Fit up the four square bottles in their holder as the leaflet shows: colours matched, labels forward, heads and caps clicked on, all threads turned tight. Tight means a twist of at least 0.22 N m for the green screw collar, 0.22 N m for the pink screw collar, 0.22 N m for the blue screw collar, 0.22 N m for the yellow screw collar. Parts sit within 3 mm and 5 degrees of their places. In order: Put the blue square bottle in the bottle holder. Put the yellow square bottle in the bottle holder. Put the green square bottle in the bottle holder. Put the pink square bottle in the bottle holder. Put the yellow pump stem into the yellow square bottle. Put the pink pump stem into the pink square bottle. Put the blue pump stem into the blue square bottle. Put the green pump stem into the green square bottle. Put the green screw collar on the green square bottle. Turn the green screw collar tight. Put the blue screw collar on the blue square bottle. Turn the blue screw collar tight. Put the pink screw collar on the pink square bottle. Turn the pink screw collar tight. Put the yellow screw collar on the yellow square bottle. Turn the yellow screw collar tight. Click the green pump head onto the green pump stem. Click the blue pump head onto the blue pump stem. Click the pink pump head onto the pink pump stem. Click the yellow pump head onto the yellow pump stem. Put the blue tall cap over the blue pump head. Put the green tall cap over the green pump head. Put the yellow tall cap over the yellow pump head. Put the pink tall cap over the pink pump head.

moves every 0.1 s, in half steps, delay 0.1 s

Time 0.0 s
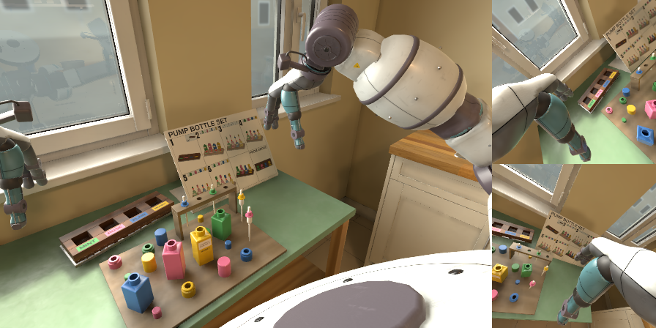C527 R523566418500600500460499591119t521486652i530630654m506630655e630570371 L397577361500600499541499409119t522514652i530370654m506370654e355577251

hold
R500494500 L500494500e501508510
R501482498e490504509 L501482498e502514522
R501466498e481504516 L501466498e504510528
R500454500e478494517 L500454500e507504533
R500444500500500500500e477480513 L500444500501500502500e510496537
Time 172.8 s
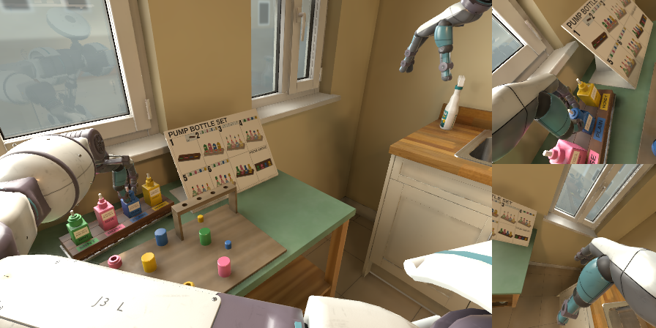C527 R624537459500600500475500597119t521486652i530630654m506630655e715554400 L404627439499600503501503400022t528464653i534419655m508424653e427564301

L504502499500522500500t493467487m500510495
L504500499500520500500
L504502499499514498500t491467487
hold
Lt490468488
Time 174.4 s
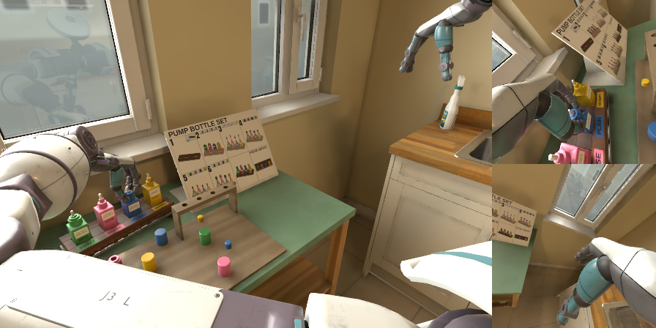C527 R625537459500600500475500597119t521486652i530630654m506630655e715554400 L404627439500600503483503402032t529469653i534414655m507418653e427565304

L499464496500494500500t496506500m501492501
L501444483500488500500t498502500i500497500e494472472
L504434463500480500500m501500500
L506452432500464500500t499500500
L507488405500448500500
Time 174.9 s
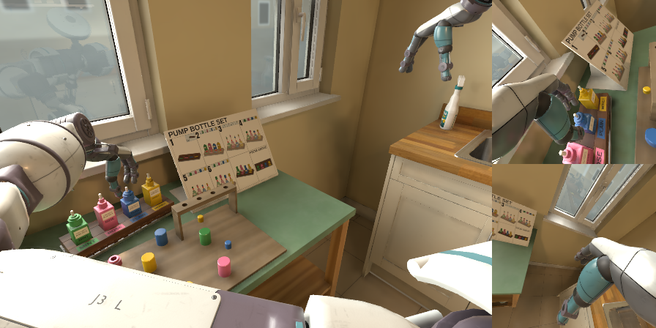C527 R625537460500600500475500597119t521486652i530630654m506630655e715554400 L404616436500600503491503400053t522478653i534405655m509406654e426560298

L507514392500442500500
L508526394500442500500
L509532398500444500500
L509538400500444500500
L508552409498450501500
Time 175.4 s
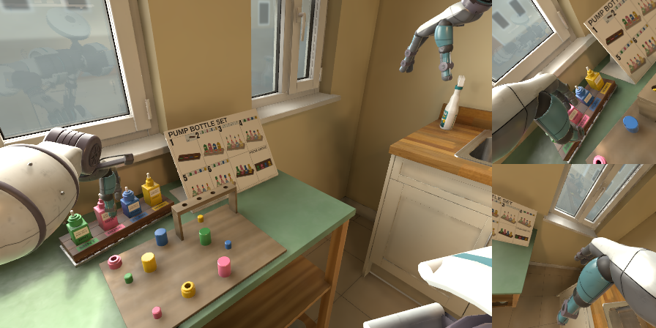C527 R624537459500600500475500597119t521486652i530630654m506630655e715554400 L406618409497600503540504408053t522479653i534405655m509406654e424565268

L507568421498456499500
L503582445498470499500
L502584468498482501500
L501572487498492501500
L501550498
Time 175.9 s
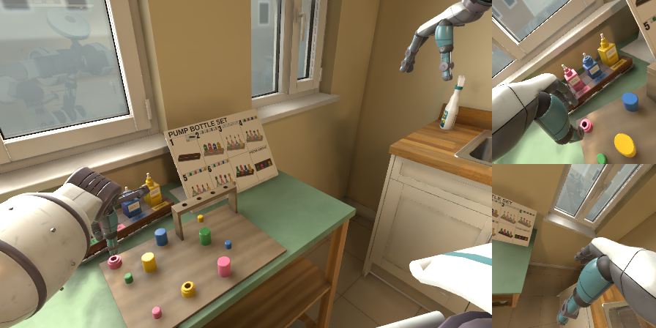C527 R625537459500600500475500597119t521486652i530630654m506630655e715554400 L408635392496600502568504427053t522479653i534405655m509406654e426569255

L502526499
hold
hold
hold
L498518501499500498500t500498500i500502500m500501500
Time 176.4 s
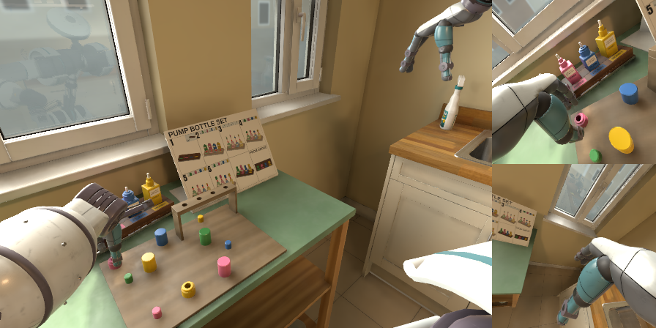C527 R625537459500600500475500597119t521486652i530630654m506630655e715554400 L408642391496600502569504427053t522479653i534405655m509406654e426570256

L497534503499498498500t500495500i500506500m500505500
L499540502
L500534500t500496500i500506500m500505500
L499520498t500497500i500506500m500505500
Lt500497500i500506500m500505500
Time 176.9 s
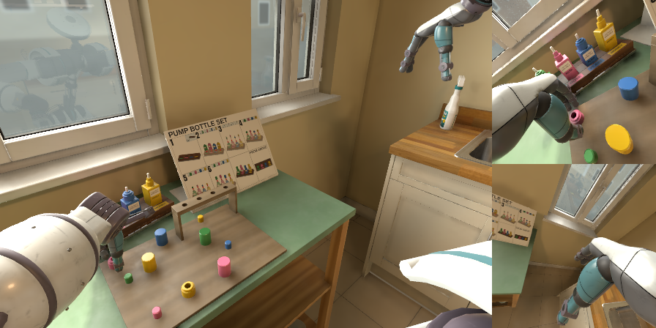C527 R625537459500600500475500597119t521486652i530630654m506630655e715554400 L408649391497600501569503428042t522474653i534412655m509411654e426570257

Lt500497500i500506500m500505500
Lt500496500i500506500m500505500
Li500506500m500505500
Lt500495500i500506500m500505500
Lt500494500i500506500m500505500
